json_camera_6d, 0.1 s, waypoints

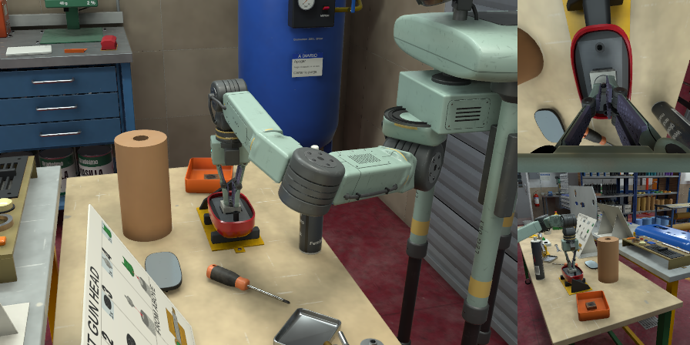R -65 58 1379, 0 92 40, 99 -6 15, 7. Base. Camera 690, 1 -92 -39
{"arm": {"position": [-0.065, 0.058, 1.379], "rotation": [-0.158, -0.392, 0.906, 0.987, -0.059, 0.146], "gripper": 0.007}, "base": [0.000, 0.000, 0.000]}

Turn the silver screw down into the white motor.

{"arm": {"position": [-0.066, 0.058, 1.378], "rotation": [0.257, -0.381, 0.888, 0.966, 0.108, -0.233], "gripper": 0.006}, "base": [0.000, 0.001, 0.000]}
